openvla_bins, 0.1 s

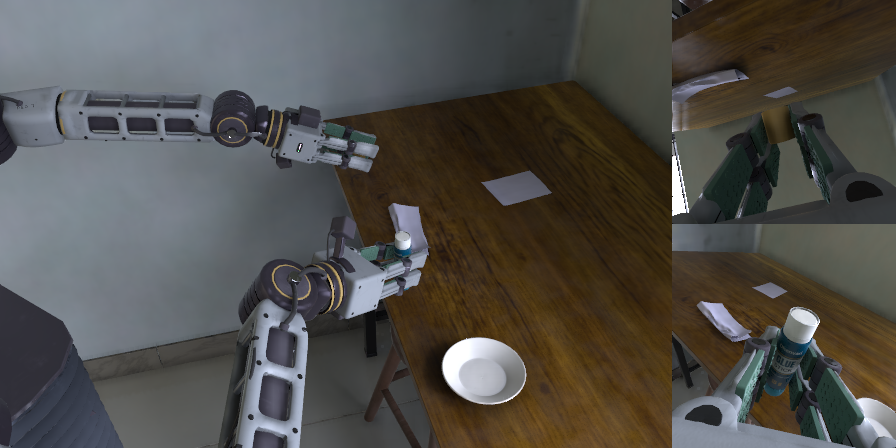R 95 56 899, 70 -14 70, 68 44 -59, 22. L 47 -127 1120, 94 21 26, -8 -62 78, 23. Camera 719, -6 -77 -63

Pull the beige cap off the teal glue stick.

132 131 125 128 131 131 1 131 131 138 128 122 123 0
